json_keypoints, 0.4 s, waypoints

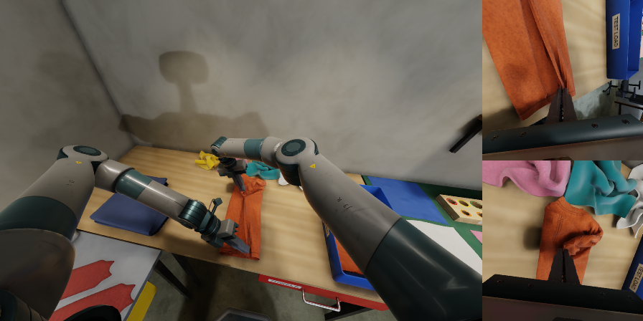R 653 95 43, 0 -34 -94, 0 -94 34, 3. L 379 40 30, 0 -64 -77, -1 -77 64, 3. Base. Camera 140 17 676, 75 12 -65, 16 -99 0
{"right": {"points": [653.2, 135.2, 156.4, 653.5, 105.5, 39.6, 653.5, 83.9, 47.4]}, "left": {"points": [378.6, 117.3, 122.0, 378.7, 31.6, 37.1, 378.8, 49.3, 22.4]}, "base": [0.0, 0.0, 0.000]}

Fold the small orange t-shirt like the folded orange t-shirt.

{"right": {"points": [651.9, 118.8, 169.3, 651.9, 88.9, 52.7, 651.9, 70.0, 59.2]}, "left": {"points": [379.2, 105.9, 135.7, 379.3, 23.0, 48.1, 379.5, 43.0, 32.7]}, "base": [0.0, 0.1, 0.000]}
